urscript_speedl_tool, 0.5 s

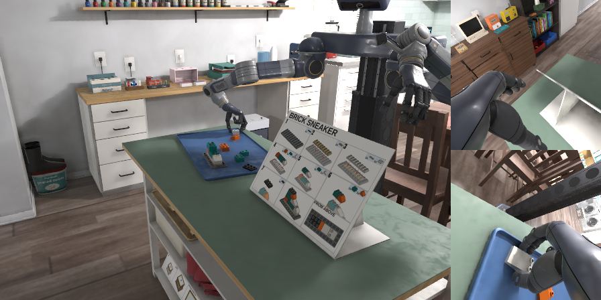R 48 546 1699, 3 96 -29, 100 0 10, 38, tips 15 20 125, 24 72 126, 6 73 125, -10 40 66, -21 39 60. L 449 254 923, -37 93 -7, -8 5 100, 96, tips 15 12 123, 21 -106 124, 4 -106 125, -13 -107 122, -28 -104 102. Base. Camera 569, 0 36 93, 100 1 0

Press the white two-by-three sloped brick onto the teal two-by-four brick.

speedl(in_tool([0.000, 0.000, 0.000, 0.00, 0.00, 0.00]), a=5) # right
rq_move(218) # right
set_thumb([0.002, 0.028, -0.006]) # right
set_index([-0.001, -0.018, -0.002]) # right
set_middle([0.000, -0.014, -0.003]) # right
set_ring([0.000, 0.000, 0.000]) # right
set_little([0.000, -0.001, -0.002]) # right
speedl(in_tool([0.000, 0.000, 0.000, 0.00, 0.00, 0.00]), a=5) # left
rq_move(0) # left
set_thumb([0.000, 0.000, 0.000]) # left
set_index([0.000, 0.000, 0.000]) # left
set_middle([0.000, 0.000, 0.000]) # left
set_ring([0.000, 0.000, 0.000]) # left
set_little([0.000, 0.000, 0.000]) # left
set_base([0.000, 0.000, 0.000])
